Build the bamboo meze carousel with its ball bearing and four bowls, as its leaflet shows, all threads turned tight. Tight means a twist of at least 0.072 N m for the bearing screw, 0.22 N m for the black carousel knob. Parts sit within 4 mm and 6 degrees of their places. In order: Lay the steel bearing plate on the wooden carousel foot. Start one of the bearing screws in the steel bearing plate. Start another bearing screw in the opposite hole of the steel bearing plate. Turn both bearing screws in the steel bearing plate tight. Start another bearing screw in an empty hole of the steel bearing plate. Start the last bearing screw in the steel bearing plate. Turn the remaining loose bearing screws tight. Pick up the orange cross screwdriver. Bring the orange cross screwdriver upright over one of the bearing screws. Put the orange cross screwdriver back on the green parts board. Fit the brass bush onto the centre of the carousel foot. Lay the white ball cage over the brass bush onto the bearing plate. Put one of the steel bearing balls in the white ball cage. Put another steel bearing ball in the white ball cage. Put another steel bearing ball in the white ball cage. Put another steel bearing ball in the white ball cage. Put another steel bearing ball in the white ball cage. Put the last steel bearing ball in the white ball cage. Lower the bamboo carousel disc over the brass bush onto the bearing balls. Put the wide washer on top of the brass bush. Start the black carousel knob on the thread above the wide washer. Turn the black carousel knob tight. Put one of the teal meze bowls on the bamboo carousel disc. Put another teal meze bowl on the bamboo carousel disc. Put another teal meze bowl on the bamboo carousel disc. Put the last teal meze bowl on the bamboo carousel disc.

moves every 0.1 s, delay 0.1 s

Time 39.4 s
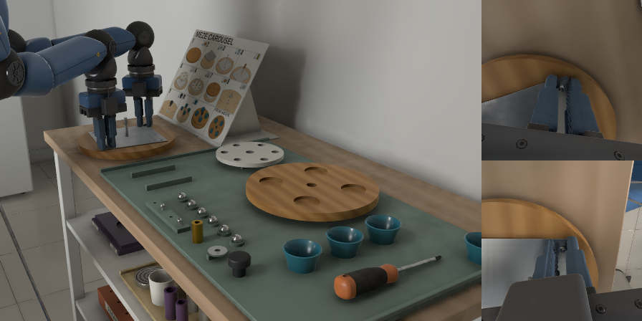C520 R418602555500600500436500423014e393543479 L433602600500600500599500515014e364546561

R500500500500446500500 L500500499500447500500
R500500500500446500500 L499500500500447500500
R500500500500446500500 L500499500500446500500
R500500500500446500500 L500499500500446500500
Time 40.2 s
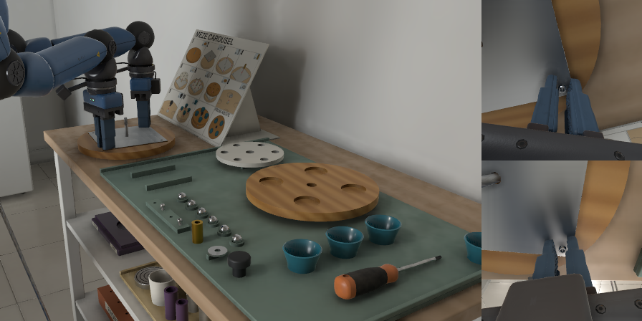C520 R418602555500600500583500444014e393543479 L433601600500600500475500597014e363546561

R500500500500446499500 L500500500500447500500
R500500500500446499500 L500500500500446500500
R500500500500447500500 L500500500500446500500
R500500500500447500500 L500499500500446500500
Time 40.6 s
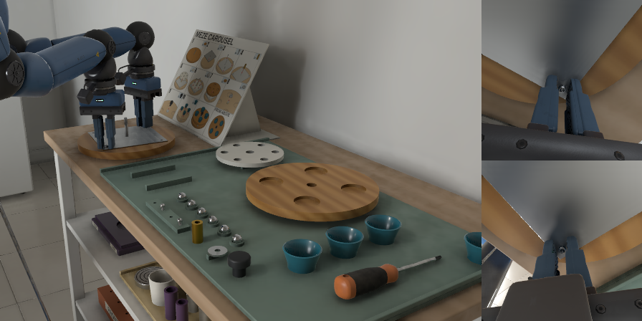C520 R418602555500600500597500523014e393543479 L433602600500600500412500547014e363546560

R501500500500446500500 L500499500500446500500
R500500500500446500500 L500500500500446500500
R500500500500447500500 L500500500500447500500
R500500500500446500500 L500500500500447500500
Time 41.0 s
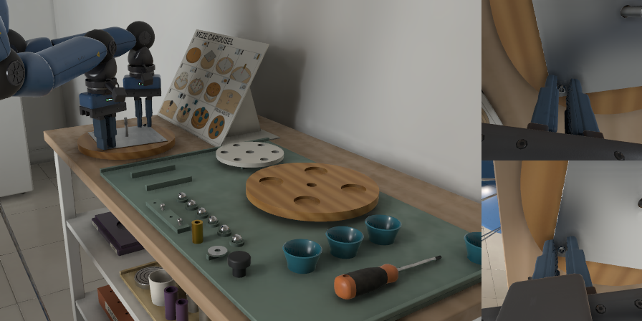C520 R418602555500600500548500588014e393543479 L433602600500600500406500467014e364546561

R500500500500446499500 L500500500500446499500
R500500500500447499500 L500500500500446499500
R500500499500447500500 L500500500500447500500
R500500499500446500500 L500499500500446500500
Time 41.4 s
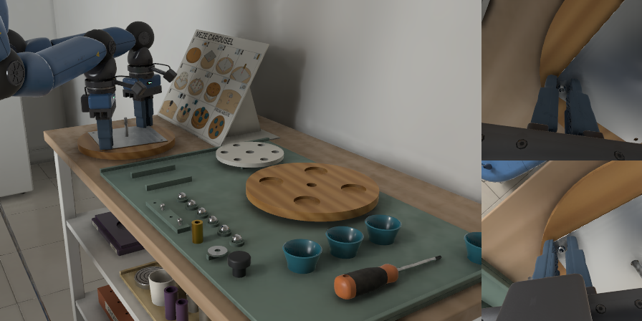C520 R418602555500600500468500595014e393543479 L433602600500600500461500408014e363546561

R500500500500446500500 L500499500500446500500
R500500500500450500500 L500500499500450500500
R500500500500470500500 L500500500500470500500
R500500500500490500500 L500500500500490500500
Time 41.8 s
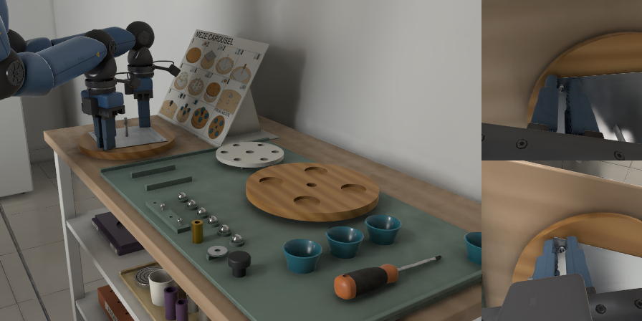C520 R418602555500600500416500554014e393543479 L433602600500600500528500404014e363546560

hold
R500500500500500500486 L500500500500501500486
hold
L500499500500500500500
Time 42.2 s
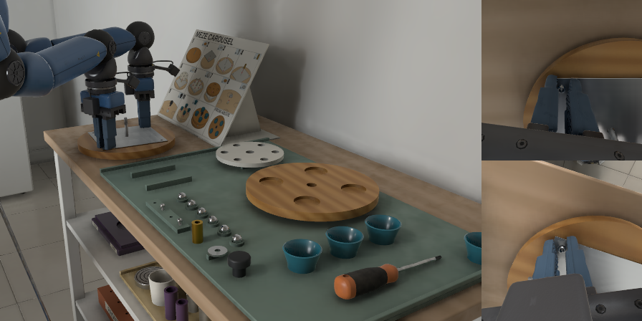C520 R418602555500600500415500552014e393543479 L433602600500600500529500404014e363546561

hold
hold
hold
R500500500500504500500 L500500500500504500500
